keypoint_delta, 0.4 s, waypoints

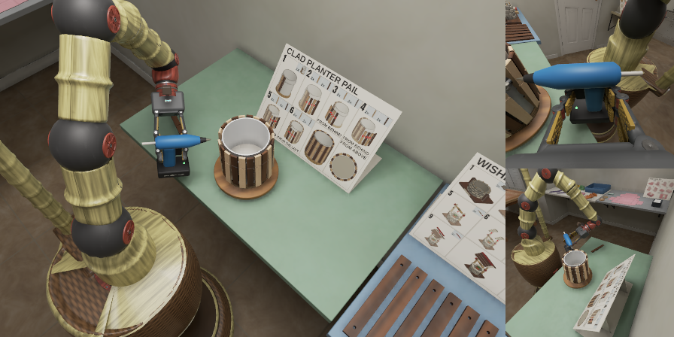R -232 845 611, 10 49 -87, -96 -17 -21, 53. Base. Camera 1001, 0 83 55, 100 0 0

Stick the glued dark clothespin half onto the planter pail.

R521505499497500499505502501 B500500500
